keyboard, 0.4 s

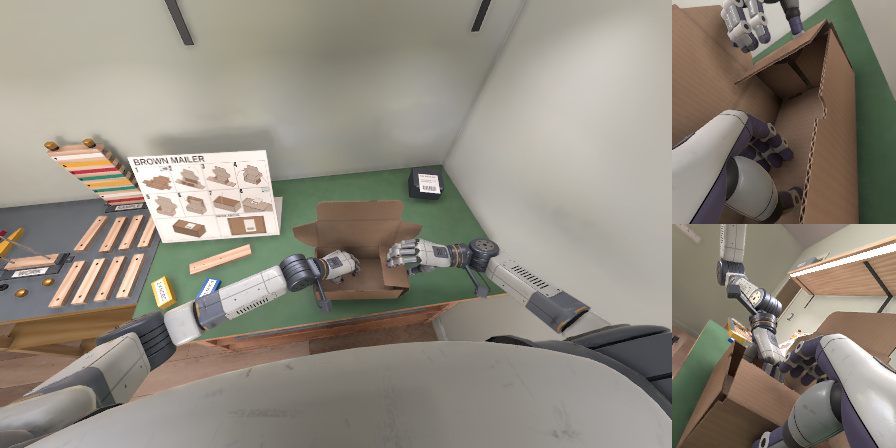R 182 604 278, -72 69 2, -69 -72 2, 76, tips 16 -3 125, 21 86 125, 4 89 125, -12 86 122, -28 87 109. L 35 682 283, 18 98 11, -84 21 -50, 30, tips 15 -25 124, 21 -69 126, 4 -69 126, -12 -70 122, -28 -72 109. Base. Head -9 54. Camera 705, 0 81 58, 100 0 0

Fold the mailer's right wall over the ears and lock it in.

R> d3 f3 q1 x12 thumb -1 1 0 little 0 -1 0 L> z6
